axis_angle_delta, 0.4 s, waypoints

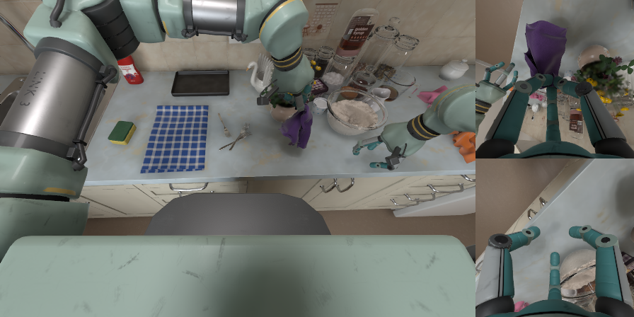R 383 -421 1005, 15 12 -98, 93 33 18, 54, tips 0 -35 147, 30 17 147, -30 18 147. L 475 -174 1135, 14 -43 -89, 43 84 -34, 1, tips 0 4 146, 9 -5 147, -6 -10 143. Base. Head 0 60. Camera 92 -3 1485, 50 0 -87, 0 -100 0

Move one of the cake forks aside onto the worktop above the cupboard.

right position: -0.6 -4.8 -0.3; rotation: 0.10 0.03 -0.99 12.1; gripper: 5.4; thumb: 0.0 0.0 0.0; index: 0.0 -0.1 0.0; middle: 0.0 0.0 0.0
left position: -3.5 -6.9 -0.2; rotation: -0.35 0.76 0.55 12.4; gripper: 4.5; thumb: 0.0 -3.3 -2.6; index: -4.0 2.4 -4.2; middle: 3.0 2.3 -3.1
base: 0.0 0.0 0.0
